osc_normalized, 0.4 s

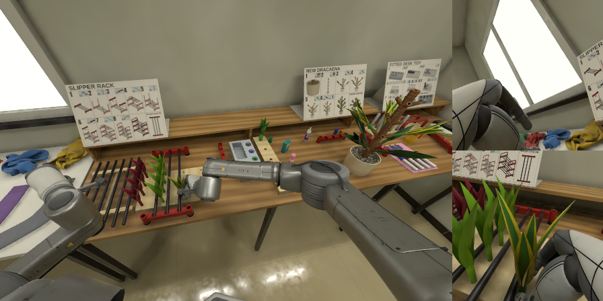R 496 295 59, -18 45 -88, 92 39 1, 6, tips 16 35 134, 17 67 134, 7 47 79, -11 44 71. L 353 638 261, 34 64 -68, -15 -68 -72, 14, tips 15 -29 134, 17 -72 135, 7 -47 80, -11 -44 71. Base. Camera 134 22 713, 71 16 -69, 22 -98 0

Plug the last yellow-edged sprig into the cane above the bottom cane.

[-0.001, 0.006, 0.000, 0.000, 0.000, 0.000, 0.83, 0.003, -0.013, 0.007, 0.001, 0.013, 0.007, 0.000, 0.000, 0.000, 0.000, 0.000, 0.000, 0.000, 0.000, 0.000, 0.000, 0.000, 0.000, 0.73, 0.000, 0.000, 0.000, 0.000, 0.000, 0.000, 0.000, 0.000, 0.000, 0.000, 0.000, 0.000, 0.000, 0.000, 0.000]
